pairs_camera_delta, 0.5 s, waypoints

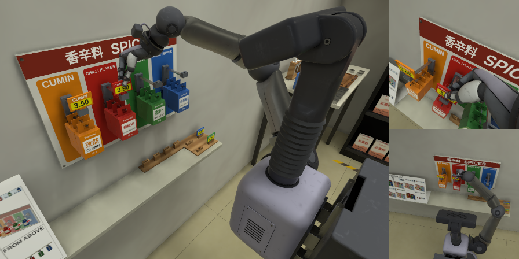R -195 -131 624, -32 93 17, -75 -37 55, 0, tips 12 32 106, 18 44 106, 4 46 105, -11 45 102. Base. Camera 1522, 4 -81 -58

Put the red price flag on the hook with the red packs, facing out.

position x=+0 y=+3 z=+2 rotation rx=+0.0 ry=+0.1 rz=-0.1 grip=-1 thumb thumb_x=+0 thumb_y=+10 thumb_z=-3 index index_x=+0 index_y=-2 index_z=-1 middle middle_x=+0 middle_y=+0 middle_z=+0 ring ring_x=+1 ring_y=+0 ring_z=+0 | base forward=+0 left=+0 turn_left=+0.0
